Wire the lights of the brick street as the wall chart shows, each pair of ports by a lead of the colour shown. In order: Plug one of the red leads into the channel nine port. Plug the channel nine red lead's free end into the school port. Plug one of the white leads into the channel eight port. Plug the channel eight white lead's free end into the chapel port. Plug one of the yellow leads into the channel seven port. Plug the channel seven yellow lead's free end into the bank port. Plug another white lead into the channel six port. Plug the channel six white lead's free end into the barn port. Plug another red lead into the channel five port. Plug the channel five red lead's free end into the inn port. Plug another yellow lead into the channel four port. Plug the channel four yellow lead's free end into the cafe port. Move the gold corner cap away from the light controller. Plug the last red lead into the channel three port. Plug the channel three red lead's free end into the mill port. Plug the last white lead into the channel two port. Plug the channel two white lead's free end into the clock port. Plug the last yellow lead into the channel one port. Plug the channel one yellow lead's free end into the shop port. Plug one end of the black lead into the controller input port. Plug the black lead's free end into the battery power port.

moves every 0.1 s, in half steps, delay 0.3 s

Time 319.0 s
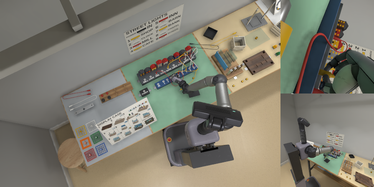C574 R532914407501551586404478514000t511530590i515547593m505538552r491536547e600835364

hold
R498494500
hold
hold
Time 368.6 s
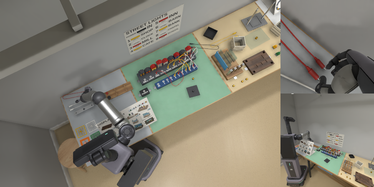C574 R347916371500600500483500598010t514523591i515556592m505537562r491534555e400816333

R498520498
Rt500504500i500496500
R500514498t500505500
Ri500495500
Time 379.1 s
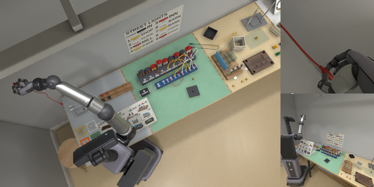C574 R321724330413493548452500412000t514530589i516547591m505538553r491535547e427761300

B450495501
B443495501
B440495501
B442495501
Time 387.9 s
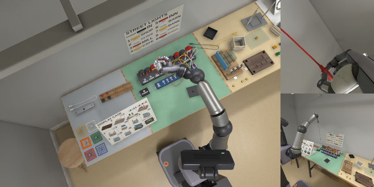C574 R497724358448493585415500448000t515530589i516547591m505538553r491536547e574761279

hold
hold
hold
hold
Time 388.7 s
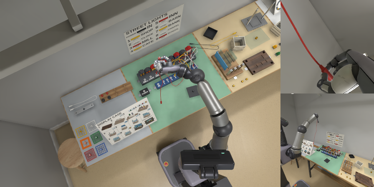C574 R497724358448493585415500448000t515530589i516547591m505538553r491536547e574761279

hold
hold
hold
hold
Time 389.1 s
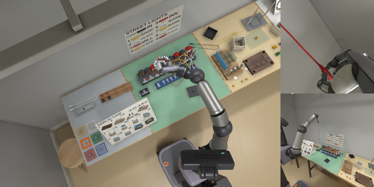C574 R497724358448493585415500448000t515530589i516547591m505538553r491536547e574761279

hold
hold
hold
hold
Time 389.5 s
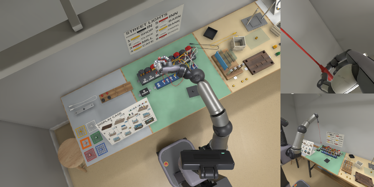C574 R497724358448493585415500448000t515530589i516547591m505538553r491536547e574761279

Rt501518489i504481485
hold
hold
hold
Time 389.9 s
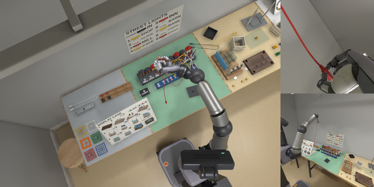C574 R498724358448493585415500448000t515530589i516547591m505538553r491536547e574761279

hold
hold
hold
hold
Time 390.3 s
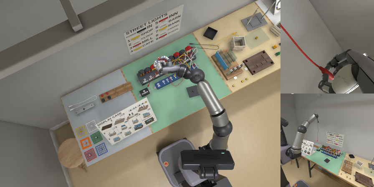C574 R497724358448493585415500448000t513530589i516547591m505538553r491536547e574761279

hold
hold
hold
hold
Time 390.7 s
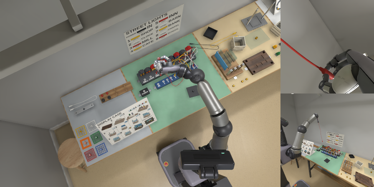C574 R497724358448493585415500448000t512531589i516547591m505538553r491536547e574761279

hold
Rt506517490
hold
hold
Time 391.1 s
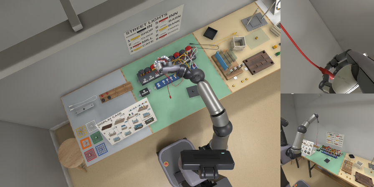C574 R498724358448493585415500448000t512531589i516547591m505538553r491536547e574761279

hold
hold
hold
hold
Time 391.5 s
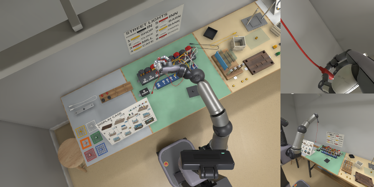C574 R497724358448493585415500448000t513530589i516547591m505538553r491536547e574761279

hold
hold
hold
hold
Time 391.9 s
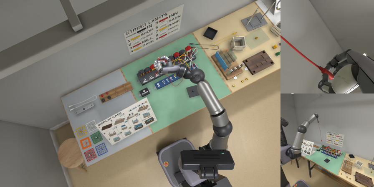C574 R497724358448493585415500448000t513530589i516547591m505538553r491536547e574761279

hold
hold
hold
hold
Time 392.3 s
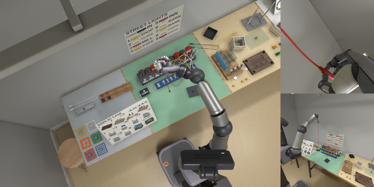C574 R498724358448493585415500448000t513530589i516547591m505538553r491536547e574761279

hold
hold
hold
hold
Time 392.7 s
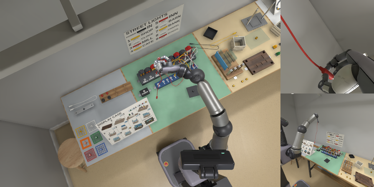C574 R497724358448493585415500448000t513530589i516547591m505538553r491536547e574761279

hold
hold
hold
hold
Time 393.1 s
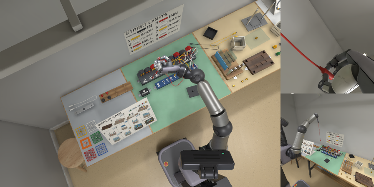C574 R497724358448493585415500448000t513530589i516547591m505538553r491536547e574761279

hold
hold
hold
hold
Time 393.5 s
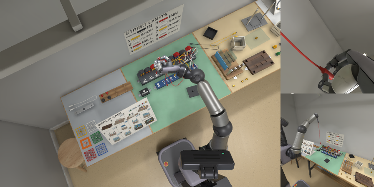C574 R498724358448493585415500448000t513530589i516547591m505538553r491536547e574761279

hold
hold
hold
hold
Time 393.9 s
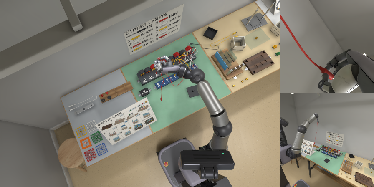C574 R497724358448493585415500448000t513530589i516547591m505538553r491536547e574761279

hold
Rt506518490i504482486
hold
hold
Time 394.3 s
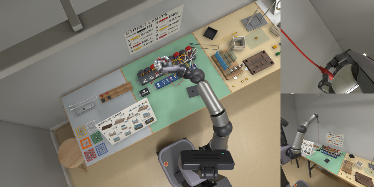C574 R497724358448493585415500448000t513530589i516547591m505538553r491536547e574761279

hold
hold
hold
hold
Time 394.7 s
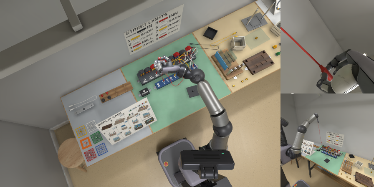C574 R497724358448493585415500448000t516530589i516547591m505538553r491536547e574761279

hold
hold
hold
hold
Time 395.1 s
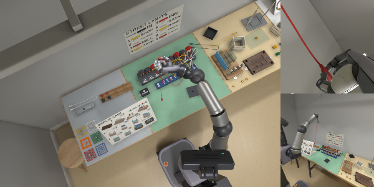C574 R497724358448493585415500448000t517530589i516547591m505538553r491536547e574761279

hold
hold
hold
hold
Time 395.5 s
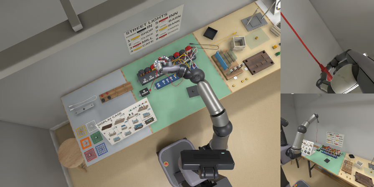C574 R497724358448493585415500448000t517530589i516547591m505538553r491536547e574761279

hold
Rt501518489
hold
hold
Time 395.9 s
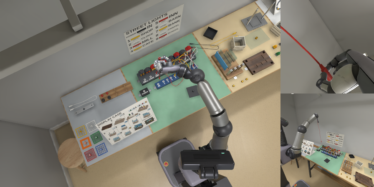C574 R497724358448493585415500448000t517530589i516547591m505538553r491536547e574761279

hold
hold
hold
hold
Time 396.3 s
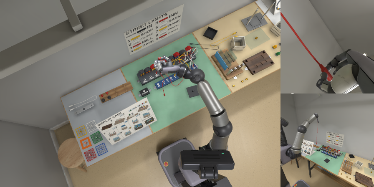C574 R497724358448493585415500448000t517530589i516547591m505538553r491536547e574761279

hold
hold
hold
hold
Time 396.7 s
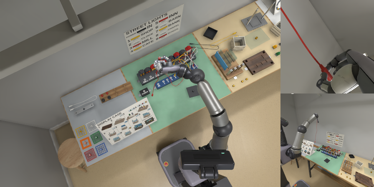C574 R497724358448493585415500448000t517530589i516547591m505538553r491536547e574761279

hold
hold
hold
hold
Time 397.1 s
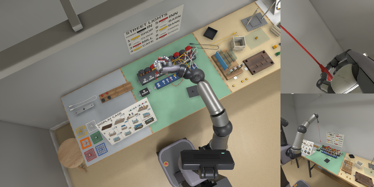C574 R497724358448493585415500448000t517530589i516547591m505538553r491536547e574761279

hold
hold
hold
Rt500518489
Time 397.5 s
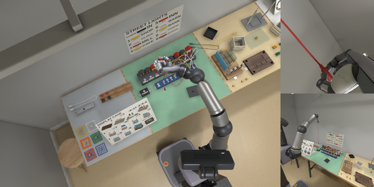C574 R498724358448493585415500448000t517530589i516547591m505538553r491536547e574761279

hold
hold
hold
hold
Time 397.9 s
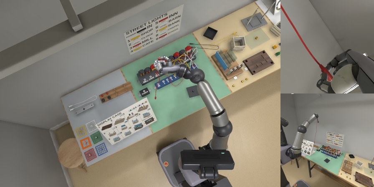C574 R497724358448493585415500448000t516530589i516547591m505538553r491536547e574761279

hold
hold
hold
hold
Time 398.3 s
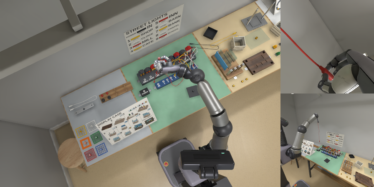C574 R497724358448493585415500448000t513530589i516547591m505538553r491536547e574761279

hold
hold
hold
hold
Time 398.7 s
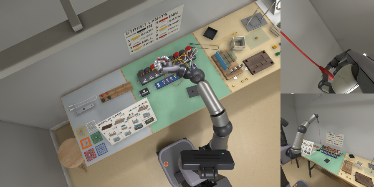C574 R498724358448493585415500448000t513530589i516547591m505538553r491536547e574761279

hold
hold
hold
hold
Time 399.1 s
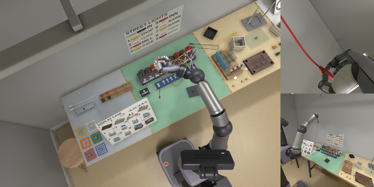C574 R497724358448493585415500448000t513530589i516547591m505538553r491536547e574761279

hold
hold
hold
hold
